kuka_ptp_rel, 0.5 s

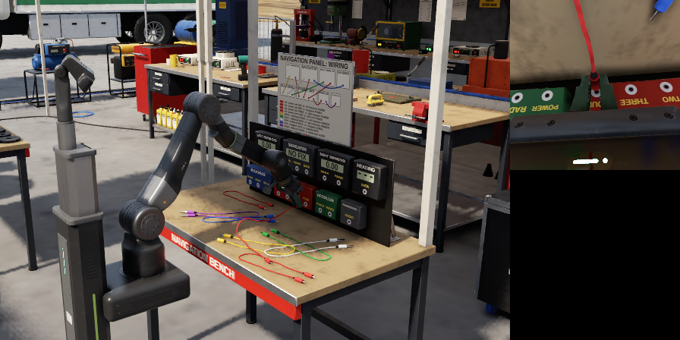R joints -3 43 78 -3 29 6, 714 -32 69, 50 0 -87, 0 100 0, 12. Torso joints 339. Base. Camera -794 -1802 878, 57 77 -28, 81 -59 0

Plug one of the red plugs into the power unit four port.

PTP_REL {A1 0.18, A2 2.35, A3 -4.00, A4 0.43, A5 1.14, A6 -0.54}
GRIP(0.0)
